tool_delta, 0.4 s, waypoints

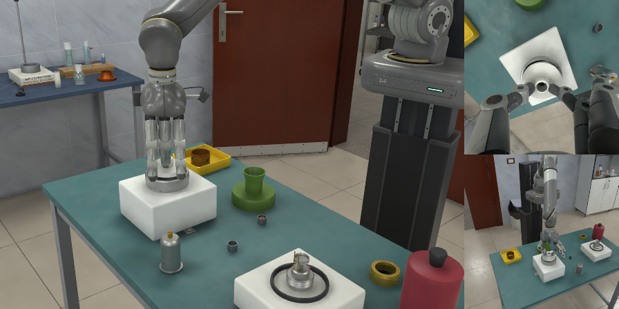R -146 463 1057, -1 100 0, 17 0 -99, 25, tips 0 -25 176, 30 106 172, 0 23 178, -30 95 176. Camera 627, 1 40 92, 100 -2 0

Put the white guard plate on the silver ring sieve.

R500500500500500500519t500476506i500494503m500516505r500497501
